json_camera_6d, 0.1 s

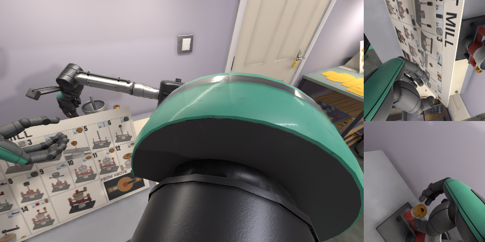R -438 -21 657, -5 77 63, -78 -42 46, 36, tips 15 21 124, 24 72 126, 6 72 126, -10 40 66, -21 39 60. L -312 21 404, 53 -36 77, 8 -88 -47, 30, tips 15 -24 124, 21 -69 126, 4 -69 125, -12 -70 122, -28 -72 109. Base. Head -73 38. Camera 565, 4 -78 -62
{"right": {"position": [-0.438, -0.021, 0.657], "rotation": [-0.619, 0.472, -0.628, -0.784, -0.422, 0.456], "gripper": 0.036, "thumb": [0.015, 0.021, 0.124], "index": [0.024, 0.072, 0.126], "middle": [0.006, 0.072, 0.126], "ring": [-0.010, 0.040, 0.066], "little": [-0.021, 0.039, 0.060]}, "left": {"position": [-0.312, 0.021, 0.404], "rotation": [-0.846, -0.311, 0.434, 0.081, -0.878, -0.472], "gripper": 0.030, "thumb": [0.015, -0.024, 0.124], "index": [0.021, -0.069, 0.126], "middle": [0.004, -0.069, 0.125], "ring": [-0.012, -0.070, 0.122], "little": [-0.028, -0.072, 0.109]}, "base": [0.000, 0.000, 0.000], "head": [-1.279, 0.660]}

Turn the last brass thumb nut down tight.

{"right": {"position": [-0.439, -0.021, 0.657], "rotation": [-0.480, 0.533, -0.696, -0.876, -0.339, 0.344], "gripper": 0.036, "thumb": [0.015, 0.021, 0.124], "index": [0.025, 0.072, 0.125], "middle": [0.006, 0.072, 0.126], "ring": [-0.010, 0.040, 0.066], "little": [-0.022, 0.039, 0.060]}, "left": {"position": [-0.312, 0.021, 0.404], "rotation": [-0.846, -0.311, 0.433, 0.081, -0.878, -0.472], "gripper": 0.030, "thumb": [0.015, -0.024, 0.124], "index": [0.021, -0.068, 0.125], "middle": [0.004, -0.069, 0.125], "ring": [-0.012, -0.070, 0.122], "little": [-0.027, -0.072, 0.109]}, "base": [0.000, 0.000, 0.000], "head": [-1.278, 0.660]}
